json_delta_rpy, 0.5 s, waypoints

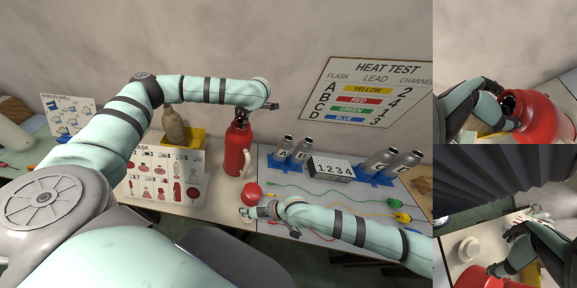R 307 0 118, 36 23 -91, -55 84 0, 60, tips 13 3 104, 17 75 105, 3 75 105. L 540 158 357, 0 0 -100, -80 -60 0, 52, tips 13 -8 105, 17 -73 105, 3 -73 105. Base. Head 27 47. Camera 81 36 742, 59 31 -75, 45 -89 -2

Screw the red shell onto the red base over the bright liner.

{"right": {"position": {"x": -0.2, "y": -0.2, "z": 0.1}, "rotation": {"roll": -0.1, "pitch": 0.0, "yaw": 0.0}, "thumb": {"thumb_x": 0.1, "thumb_y": -0.3, "thumb_z": 0.0}, "index": {"index_x": 0.0, "index_y": 0.2, "index_z": 0.0}, "middle": {"middle_x": 0.0, "middle_y": 0.2, "middle_z": 0.0}}, "left": {"position": {"x": -0.4, "y": -0.6, "z": -4.4}, "rotation": {"roll": 0.0, "pitch": 0.0, "yaw": -16.3}, "grip": 0.46, "thumb": {"thumb_x": 5.0, "thumb_y": -46.7, "thumb_z": -18.0}, "index": {"index_x": 0.3, "index_y": 34.1, "index_z": -9.0}, "middle": {"middle_x": 0.2, "middle_y": 17.9, "middle_z": -3.9}}}
